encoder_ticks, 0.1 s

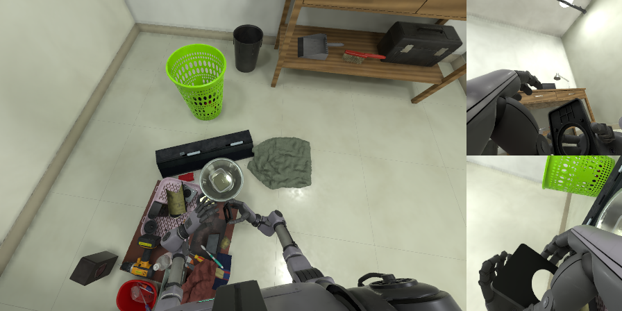R joints -16 -1 63 122 -75 -33, 236 8 296, -6 94 35, 99 11 -13, 72, tips 16 4 125, 24 90 125, 5 90 125, -15 90 122, -36 84 109. L joints -24 3 67 -59 83 59, 232 74 323, 22 -90 -39, -44 27 -86, 96, tips 15 30 114, 28 -122 114, 5 -123 115, -18 -123 111, -43 -117 91. Torso joints 17. Base. Head -9 69. Camera 216 -9 1104, 36 -5 -93, -15 -99 0
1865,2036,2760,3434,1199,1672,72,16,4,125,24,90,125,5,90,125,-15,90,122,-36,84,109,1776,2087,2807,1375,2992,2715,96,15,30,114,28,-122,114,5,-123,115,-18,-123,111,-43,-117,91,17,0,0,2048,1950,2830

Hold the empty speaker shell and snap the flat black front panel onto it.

1861,2038,2754,3442,1208,1667,57,18,46,118,22,66,124,5,78,123,-15,84,122,-36,84,109,1715,2114,2836,1385,2890,2738,96,15,24,117,27,-117,118,5,-117,119,-17,-117,115,-42,-113,95,17,0,0,2048,1949,2830
